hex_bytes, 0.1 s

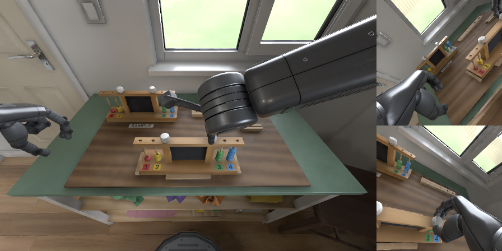R 73 313 256, -1 100 0, 34 0 94, 18, tips 14 30 124, 25 63 125, 6 64 125, -10 43 56, -22 41 51. L -327 267 199, 0 100 0, -26 0 -97, 37, tips 15 -20 124, 24 -72 125, 6 -73 125, -10 -40 66, -22 -39 59. Base. Head 0 37. Camera 491, 0 72 69, 100 0 0

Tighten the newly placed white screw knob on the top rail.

8008077FE7F07F9862F6C8137F78018008008008008008008008008008008008008008008008008008009B7800800800800800800800800800800800800800800800800800800800800
